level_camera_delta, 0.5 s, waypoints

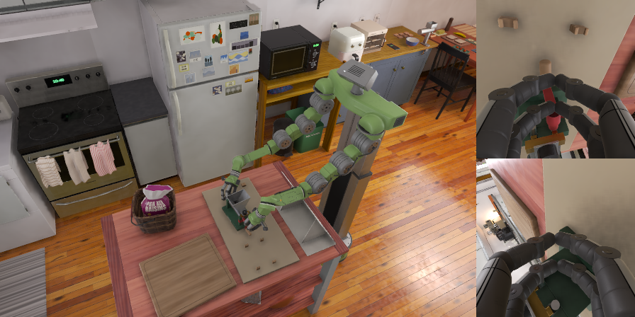R -64 1597 1306, -33 49 -80, 50 81 29, 0, tips 18 -7 146, 18 6 146, -18 8 146, -18 -5 146. L 77 1563 1076, -33 94 9, -84 -25 -49, 0, tips 18 5 146, 18 -8 146, -18 -7 146, -18 6 146. Base. Camera 1666, 0 69 72, 100 -1 0

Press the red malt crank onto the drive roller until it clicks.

R507505489501499500500t500503499i500496498m500497499r500503499 L493506514500500500500t500497499i500503499m500503499r500497498
